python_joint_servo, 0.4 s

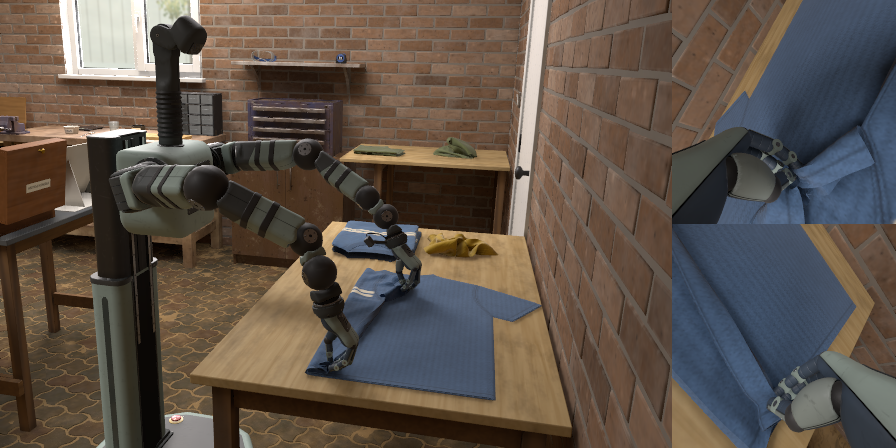R joints 106 34 38 66 40 -19 -51, 585 -339 825, -36 -1 -93, 93 2 -36, 0, tips 13 35 103, 15 48 105, 3 46 104, -10 43 102. L joints 102 5 29 52 19 -21 -37, 675 127 831, -13 5 -99, -94 32 14, 0, tips 12 -42 101, 23 -42 104, 3 -48 106, -10 -41 103. Torso joints 704. Base. Camera 849 -1475 1438, -22 94 -26, 97 23 2
right.servo_j([1.856, 0.597, 0.662, 1.146, 0.704, -0.338, -0.891])
right.gripper.move(0.000)
right.move_thumb(0.013, 0.035, 0.103)
right.move_index(0.015, 0.048, 0.105)
right.move_middle(0.003, 0.046, 0.104)
right.move_ring(-0.010, 0.043, 0.102)
left.servo_j([1.774, 0.092, 0.511, 0.909, 0.333, -0.362, -0.638])
left.gripper.move(0.000)
left.move_thumb(0.012, -0.042, 0.101)
left.move_index(0.023, -0.042, 0.104)
left.move_middle(0.003, -0.048, 0.106)
left.move_ring(-0.010, -0.041, 0.103)
torso.move(0.704)
base.move(0.000, 0.000, 0.000)

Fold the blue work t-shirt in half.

right.servo_j([1.847, 0.593, 0.660, 1.137, 0.701, -0.342, -0.891])
right.move_thumb(0.017, 0.061, 0.088)
right.move_index(0.017, 0.030, 0.097)
right.move_middle(0.004, 0.038, 0.100)
left.servo_j([1.750, 0.089, 0.504, 0.887, 0.316, -0.365, -0.650])
left.move_thumb(0.017, -0.063, 0.088)
left.move_index(0.016, -0.031, 0.097)
left.move_middle(0.003, -0.037, 0.100)
left.move_ring(-0.010, -0.042, 0.102)
